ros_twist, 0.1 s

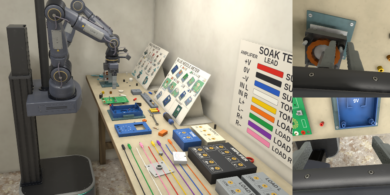R 321 -300 168, 0 0 -100, 0 -100 0, 110. L 425 186 105, -1 1 -100, 13 -99 -1, 19. Base. Camera 34 -1836 646, 28 90 -34, 96 -29 3

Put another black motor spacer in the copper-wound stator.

right_twist: {linear: {x: -0.003, y: 0.000, z: 0.001}, angular: {x: 0.00, y: 0.00, z: 0.00}}
right_gripper: {position: 0.110}
left_twist: {linear: {x: -0.002, y: 0.001, z: 0.189}, angular: {x: 0.00, y: 0.00, z: 0.00}}
left_gripper: {position: 0.019}
cmd_vel: {linear: {x: 0.000, y: 0.000}, angular: {z: 0.00}}
